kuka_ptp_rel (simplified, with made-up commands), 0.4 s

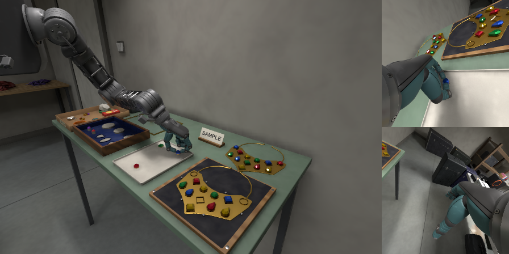R joints 23 -4 -57 120 -15 -115 49, 382 69 203, 0 0 -100, 100 0 0, 96, tips 15 -12 123, 21 106 124, 4 106 125, -13 107 122. L joints -25 24 27 114 5 -72 46, 349 561 16, -1 0 -100, -56 -83 0, 5, tips 18 -32 106, 18 -61 108, 7 -43 71, -10 -40 63. Torso joints 440. Base. Camera 948 322 394, -83 40 -39, 44 90 -2

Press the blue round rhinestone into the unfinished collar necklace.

R: PTP_REL {A1 -0.05, A2 0.06, A3 -0.02, A4 0.02, A5 -0.01, A6 0.04, A7 0.02}
L: PTP_REL {A1 10.88, A2 4.67, A3 -6.09, A4 -6.28, A5 0.48, A6 -3.21, A7 -0.64}
L: GRIP(0.0)
L: SET_thumb({thumb_x -0.1, thumb_y -3.7, thumb_z -1.2})
L: SET_index({index_x 0.6, index_y 2.2, index_z -0.6})
L: SET_middle({middle_x 0.0, middle_y -0.1, middle_z -2.9})
L: SET_ring({ring_x 0.0, ring_y -0.5, ring_z -1.4})
